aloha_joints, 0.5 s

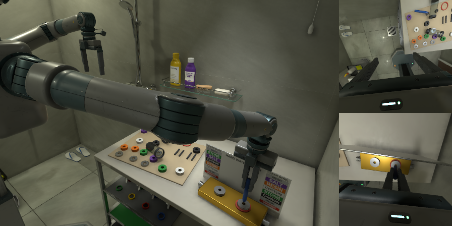R joints 65 81 -83 64 95 -72 -11, 460 -791 135, 0 0 -100, -12 -99 0, 14. L joints 105 31 -81 116 -71 99 -93, 490 103 445, 0 0 -100, 0 -100 0, 128. Torso joints 821. Base. Camera -158 -860 678, 75 52 -41, 57 -82 1
[1.833, 0.544, -1.411, 2.021, -1.238, 1.732, -1.619, 1.00, 1.135, 1.413, -1.455, 1.112, 1.653, -1.259, -0.196, 0.11, 0.821, 0.000, 0.000, 0.000]

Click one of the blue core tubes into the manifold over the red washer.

[1.833, 0.544, -1.411, 2.021, -1.238, 1.733, -1.619, 1.00, 1.103, 1.400, -1.461, 1.097, 1.664, -1.220, -0.202, 0.00, 0.821, 0.000, 0.000, 0.000]
